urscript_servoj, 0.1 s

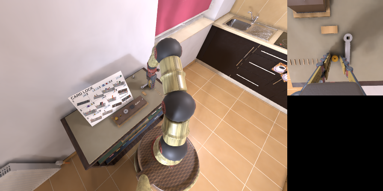R joints 23 28 34 81 0 37 -125, 589 -235 38, -1 0 -100, 97 23 -1, 34. Torso joints 257. Base. Camera 40 154 905, 47 -26 -84, -49 -87 0
servoj([0.3971, 0.4898, 0.5873, 1.4223, -0.0087, 0.6445, -2.1889])
rq_move(189)
set_torso([0.257])
set_base([0.000, 0.000, 0.0000])

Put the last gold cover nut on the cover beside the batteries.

servoj([0.3979, 0.4966, 0.5902, 1.4196, -0.0088, 0.6360, -2.1893])
